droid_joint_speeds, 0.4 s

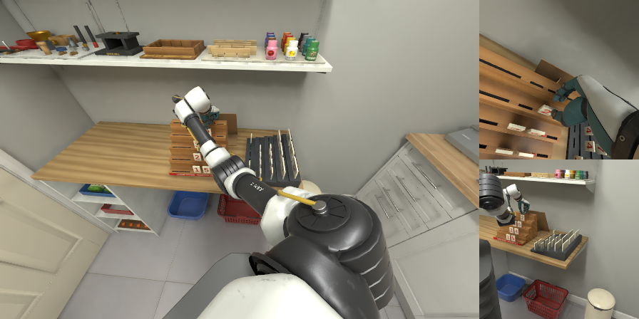R joints 53 13 60 -18 -82 47, 647 -429 230, 10 0 -100, 55 -83 5, 20, tips 15 31 124, 24 62 125, 7 70 127, -10 41 58, -22 41 53. Torso joints 441. Base. Head -45 46. Camera 52 -61 686, 49 -49 -72, -70 -71 0

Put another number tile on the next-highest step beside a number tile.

[-0.28, 0.19, 0.32, -0.24, -0.37, 0.76, 0.82, 0.000, 0.000, 0.000, 0.000, 0.000, 0.000, 0.000, -0.017, -0.003, 0.000, 0.000, 0.007, 0.002, -0.002, 0.009, 0.000, 0.000, 0.000, 0.000, 0.00, 0.00]
